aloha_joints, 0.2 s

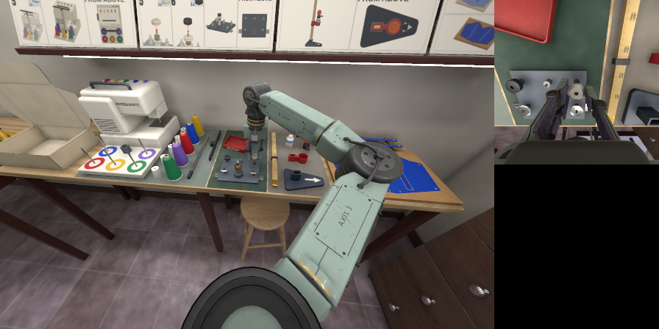R joints 46 99 -83 92 -80 97 -131, 766 2 64, 0 0 -100, -5 -100 0, 27. Torso joints 558. Camera 238 4 512, 72 4 -69, 6 -100 0
[0.809, 1.734, -1.440, 1.598, -1.400, 1.698, -2.286, 0.23, 0.558]

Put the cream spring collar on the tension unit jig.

[0.814, 1.712, -1.463, 1.614, -1.428, 1.671, -2.282, 0.00, 0.558]
